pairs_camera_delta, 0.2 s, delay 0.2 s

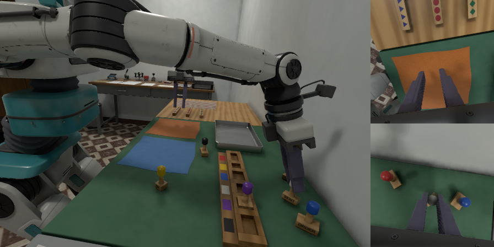R 253 136 424, 29 92 28, -13 33 -94, 19. L -30 -91 928, -8 99 15, 99 10 -14, 32. Base. Camera 1094, 5 -94 -34

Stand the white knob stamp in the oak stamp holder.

R: position x=-26 y=-45 z=-12 rotation rx=-0.5 ry=+11.1 rz=+3.8 grip=-18 | L: position x=+0 y=+0 z=+0 | base forward=+0 left=+0 turn_left=+0.0
